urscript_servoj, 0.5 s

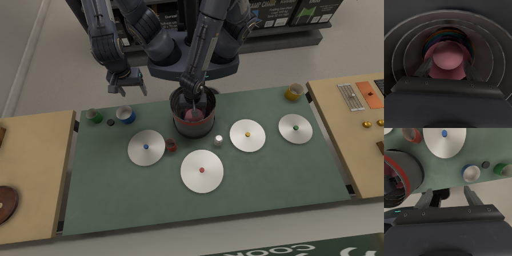R joints -43 9 -44 120 -17 55 9, 352 -239 237, 0 0 -100, 1 -100 0, 79. L joints -46 51 -18 111 -5 31 38, 368 -1 90, 0 0 -100, 0 -100 0, 78. Torso joints 545. Base. Camera 773 17 831, -40 -3 -92, 1 100 -4
servoj([-0.7512, 0.1640, -0.7623, 2.0905, -0.2943, 0.9517, 0.1628]) # right
rq_move(72) # right
servoj([-0.8108, 0.8835, -0.3199, 1.9434, -0.0959, 0.5372, 0.6619]) # left
rq_move(75) # left
set_torso([0.545])
set_base([0.000, 0.000, 0.0000])

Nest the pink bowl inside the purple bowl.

servoj([-0.7507, 0.1645, -0.7623, 2.0898, -0.2936, 0.9521, 0.1619]) # right
servoj([-0.8023, 0.9094, -0.3167, 1.9433, -0.0943, 0.5085, 0.6612]) # left
rq_move(98) # left
